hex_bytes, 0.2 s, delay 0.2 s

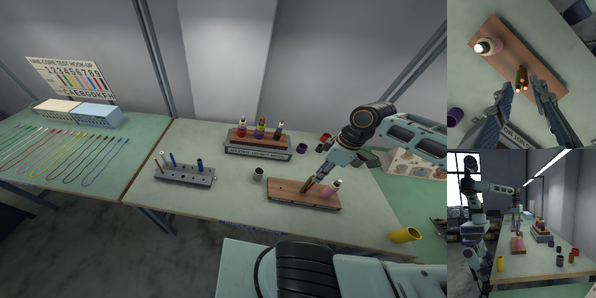R 381 506 321, 0 100 1, -65 1 -76, 33. Base. Head 10 48. Camera 1554, 0 74 67, 100 0 0

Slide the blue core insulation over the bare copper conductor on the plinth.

5ED9027FC7FB7F980DC31800800800800800
